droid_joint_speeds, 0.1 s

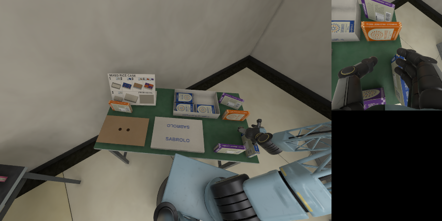R joints 56 47 23 141 -18 -39 56, 561 -211 183, 67 0 -75, 8 -99 8, 49, tips 0 -37 176, 30 35 178, 0 35 178, -30 35 178. Torso joints 726. Base. Camera 6 225 1018, 52 17 -83, 32 -95 0

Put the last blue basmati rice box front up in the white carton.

[0.28, -0.10, -0.28, -0.11, -1.30, 0.26, 0.72, 0.68, 0.000, 0.000, 0.000, 0.000, 0.000, 0.000, 0.000, 0.000, 0.000, 0.000, 0.000, 0.000, -0.009, 0.000, 0.000, 0.00]
